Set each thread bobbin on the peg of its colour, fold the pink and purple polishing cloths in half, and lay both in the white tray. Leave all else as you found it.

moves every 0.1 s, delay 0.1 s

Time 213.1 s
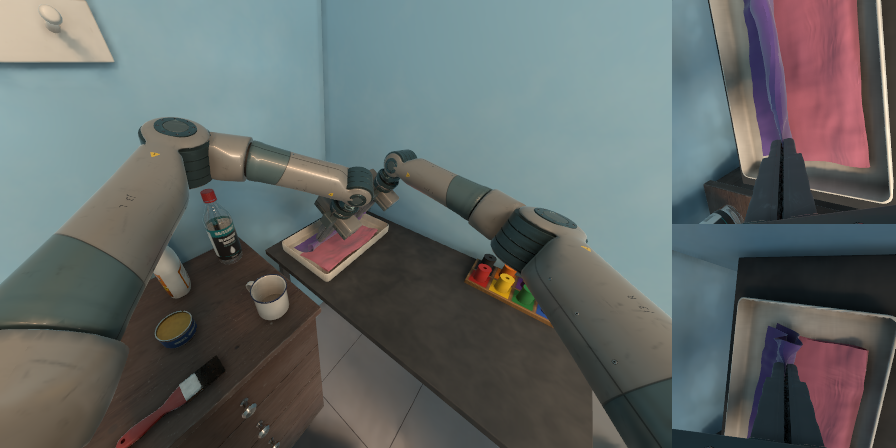C537 R519620422464586537563551441002e585568323 L487620388464586537563551442002e430538347 E511536

R511515488497500498500 L511515489497500498500
R511515488496500498500 L511516489497500498500
R511515488496500498500 L511515489496500497500
R510515489496499498500 L511515489496499497500
R509514490496499497500 L510515490496499498500
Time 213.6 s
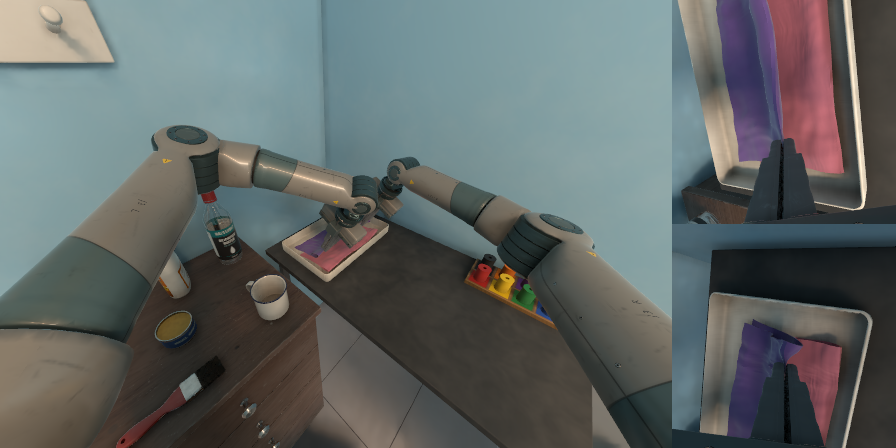C537 R523627418466588533564547439002e588571322 L491626384467588533565547440002e433541348 E511536

R509513491 L509513491497499498500
R508511491497500498500 L508511492497500498500
R507508492 L507508493
R506505492 L506506493
R505503494 L505504494
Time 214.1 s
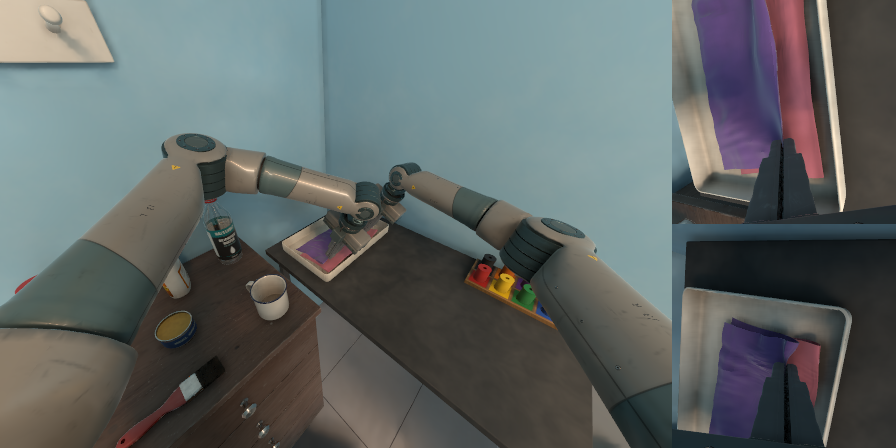C537 R526632415469590529566543438002e589572321 L494631381469590529566543438002e435545349 E511536

R505502494 L504503495
R503501496 L503501496
hold
hold
hold
